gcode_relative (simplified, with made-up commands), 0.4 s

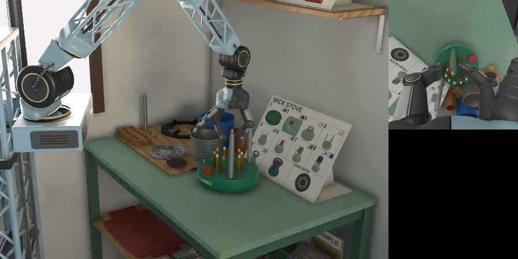R 661 108 1021, 0 0 -100, -96 27 0, 29, tips 0 -27 176, 30 125 157, 0 25 178, -30 125 157. Base. Camera 386 -1726 1717, 7 94 -34, 100 -8 1

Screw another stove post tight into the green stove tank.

G91 G1 X0.4 Y0.0 Z0.3 A0.2 B-0.2 C28.5 S16.3
M100 (thumb) 0.0 6.0 0.0
M100 (middle) 0.0 -8.2 -0.2
